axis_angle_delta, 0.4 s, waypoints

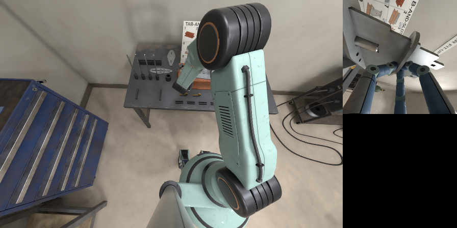R 595 58 1026, 88 -48 2, -7 -9 99, 1, tips 0 -13 146, 7 2 145, -4 4 143. Base. Camera 29 213 1500, 37 2 -93, 5 -100 0

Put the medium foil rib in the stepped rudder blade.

position: -0.1 0.0 -2.4; rotation: -0.55 -0.83 0.10 0.2; gripper: 1.9; thumb: 0.0 3.0 -2.1; index: -1.2 -1.6 -1.1; middle: 1.1 -2.2 -1.5
base: 0.0 0.0 0.0
